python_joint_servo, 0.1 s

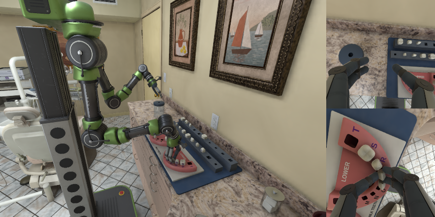R joints 21 -10 116 23 -79 134, 420 -319 65, -6 -8 -99, -90 -42 9, 5, tips 0 -11 143, 12 12 146, -12 10 144. L joints 11 9 126 47 -107 93, 547 221 268, 50 0 -86, -2 -100 -1, 52, tips 0 35 145, 12 -34 147, -12 -34 147. Torso joints 721. Base. Camera 108 -921 634, 35 86 -37, 93 -38 1
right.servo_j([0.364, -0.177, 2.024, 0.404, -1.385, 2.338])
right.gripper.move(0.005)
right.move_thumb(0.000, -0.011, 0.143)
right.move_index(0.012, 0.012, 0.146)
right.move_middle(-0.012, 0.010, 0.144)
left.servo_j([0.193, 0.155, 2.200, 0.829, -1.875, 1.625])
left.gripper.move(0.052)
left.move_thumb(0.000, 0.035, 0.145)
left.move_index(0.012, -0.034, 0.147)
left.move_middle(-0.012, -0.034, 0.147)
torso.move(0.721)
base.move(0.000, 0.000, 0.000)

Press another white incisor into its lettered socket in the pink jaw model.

right.servo_j([0.363, -0.182, 1.988, 0.403, -1.353, 2.336])
right.gripper.move(0.000)
right.move_thumb(0.000, 0.010, 0.132)
right.move_index(0.012, -0.009, 0.137)
right.move_middle(-0.012, -0.009, 0.137)
left.servo_j([0.190, 0.161, 2.196, 0.827, -1.876, 1.629])
left.move_thumb(0.000, 0.036, 0.145)
left.move_index(0.012, -0.034, 0.146)
left.move_middle(-0.012, -0.034, 0.146)
torso.move(0.720)
